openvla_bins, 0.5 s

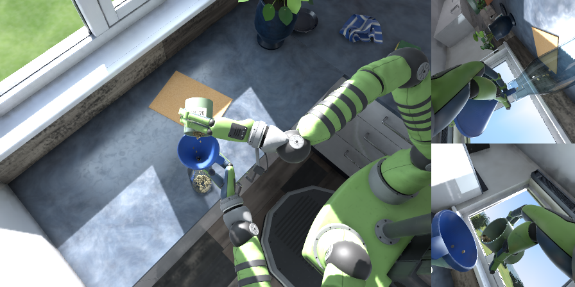R -43 -66 791, -63 -34 70, -72 -10 -69, 81, tips 15 -10 144, 23 85 144, 6 88 144. L -59 53 903, -85 -48 21, -53 79 -31, 10, tips 14 -30 146, 23 -55 144, 6 -54 144. Camera 1138, 1 -37 -93

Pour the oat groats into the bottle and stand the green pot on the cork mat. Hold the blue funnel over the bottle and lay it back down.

128 130 127 128 128 128 144 128 128 128 128 128 128 128 128 128 128 129 128 128 128 128 0 128 128 128 128 128 128 128 128 128
